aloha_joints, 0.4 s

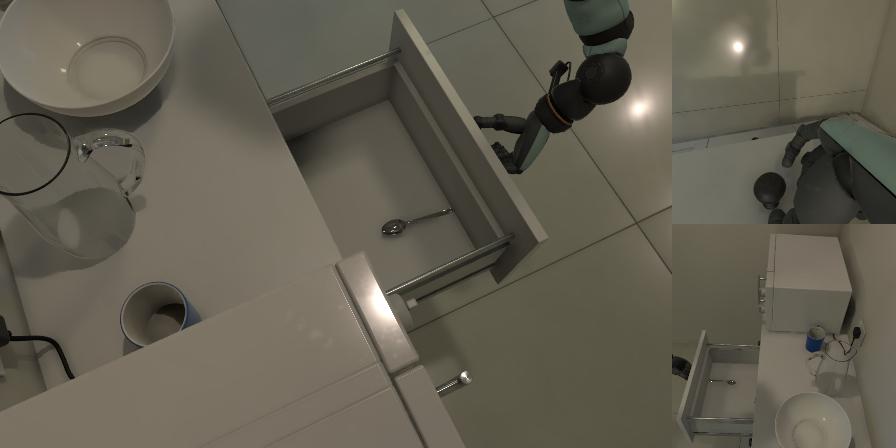R joints -119 1 44 62 -60 -54, 95 150 91, 70 -62 -34, 7 54 -84, 27, tips 15 18 109, 24 76 110, 5 43 74, -11 40 66, -27 38 59. Torso joints 395. Base. Camera 578 406 1007, -21 -29 -93, -81 59 0
[-2.081, 0.023, 0.768, 1.084, -1.051, -0.947, 0.28, 0.015, 0.018, 0.109, 0.024, 0.076, 0.110, 0.005, 0.043, 0.074, -0.011, 0.040, 0.066, -0.027, 0.038, 0.059, 0.395, 0.000, 0.000, 0.000]

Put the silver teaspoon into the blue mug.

[-2.078, -0.161, 1.297, 1.239, -1.114, -1.144, 0.38, 0.015, 0.010, 0.117, 0.025, 0.083, 0.118, 0.005, 0.043, 0.074, -0.011, 0.040, 0.066, -0.027, 0.038, 0.059, 0.395, 0.000, 0.000, 0.000]
